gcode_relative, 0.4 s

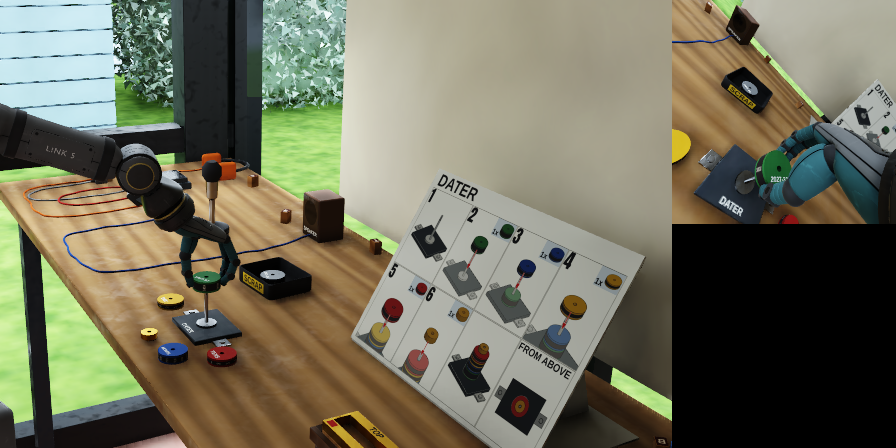R 469 -179 888, 0 -2 -100, 93 -38 0, 37, tips 13 12 105, 20 62 105, 5 62 106. Base. Camera -360 -1284 1459, 67 67 -33, 71 -70 4

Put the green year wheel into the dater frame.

G91 G1 X0.1 Y0.7 Z-22.8 A0.0 B0.0 C0.0 S21.3
M100 (thumb) 0.8 3.9 -0.8
M100 (index) -0.4 -2.0 -0.5
